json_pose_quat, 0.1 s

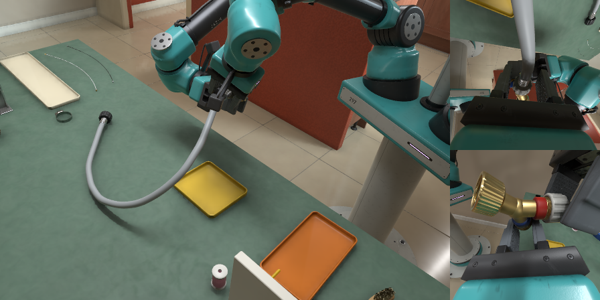R 685 -26 171, -45 89 -7, 83 45 33, 25. L 724 -9 218, -1 -45 -89, 53 -76 38, 45. Camera 1038 581 617, -37 -67 -64, -90 43 6
{"right": {"position": [0.685, -0.026, 0.171], "rotation": [0.515, -0.273, -0.677, -0.449], "gripper": 0.025}, "left": {"position": [0.724, -0.009, 0.218], "rotation": [0.220, 0.936, 0.267, -0.069], "gripper": 0.045}}

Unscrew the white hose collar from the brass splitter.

{"right": {"rotation": [0.514, -0.273, -0.677, -0.450], "gripper": 0.000}, "left": {"position": [0.723, -0.009, 0.219], "rotation": [0.355, 0.905, 0.235, -0.009]}}
